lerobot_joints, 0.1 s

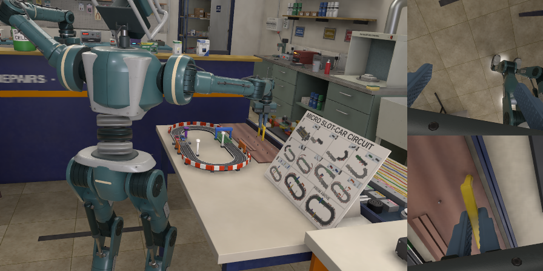R joints 78 52 -81 50 -95 85 -24, 551 -490 70, 0 0 -100, 37 -93 0, 11. L joints 13 129 -9 107 128 -85 8, 326 445 320, 0 0 -100, 0 -100 0, 110. Torso joints 430. Base. Camera -1174 -607 581, 92 22 -33, 25 -96 6
{"right_j1.pos": 77.8, "right_j2.pos": 51.7, "right_j3.pos": -81.2, "right_j4.pos": 50.0, "right_j5.pos": -95.3, "right_j6.pos": 84.7, "right_j7.pos": -23.9, "right_grip.pos": 10, "left_j1.pos": 12.7, "left_j2.pos": 128.8, "left_j3.pos": -8.7, "left_j4.pos": 107.3, "left_j5.pos": 128.1, "left_j6.pos": -85.1, "left_j7.pos": 8.3, "left_grip.pos": 100, "t1.pos": 429.9, "forward.pos": 0.0, "left.pos": 0.0, "turn_left.pos": 0.0}

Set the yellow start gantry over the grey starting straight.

{"right_j1.pos": 79.6, "right_j2.pos": 52.4, "right_j3.pos": -81.0, "right_j4.pos": 51.5, "right_j5.pos": -95.4, "right_j6.pos": 86.7, "right_j7.pos": -23.4, "right_grip.pos": 0, "left_j1.pos": 12.9, "left_j2.pos": 128.8, "left_j3.pos": -8.8, "left_j4.pos": 107.4, "left_j5.pos": 128.1, "left_j6.pos": -85.1, "left_j7.pos": 8.2, "left_grip.pos": 100, "t1.pos": 430.0, "forward.pos": -0.1, "left.pos": -0.1, "turn_left.pos": 0.0}
